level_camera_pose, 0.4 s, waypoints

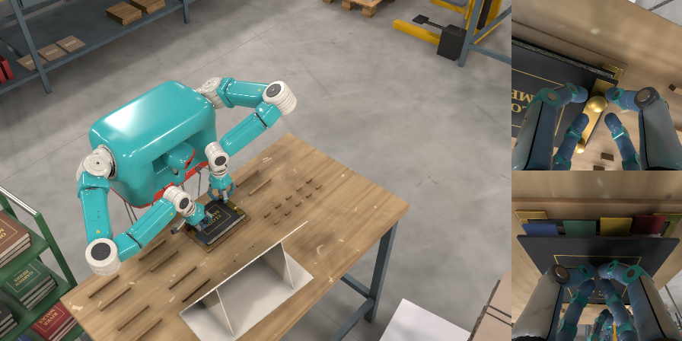R -246 1438 1184, 30 91 28, -6 -28 96, 9, tips 0 -11 123, 12 0 123, 0 11 123, -12 0 123. L -185 1430 1301, 0 100 0, -36 0 93, 30, tips 0 22 123, 22 0 123, 0 -22 123, -22 0 123. Base. Camera 1494, -3 71 71, 100 4 0
R438859546530591528494472596009t500500500i500500500m500500500r500500500 L454857575500600500464500593030t500500500i500500500m500500500r500500500 B500500500

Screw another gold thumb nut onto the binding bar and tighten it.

R438861546529591528494472596015t500495502i505500503m500500501 L454857575500600500405500531030m500501500
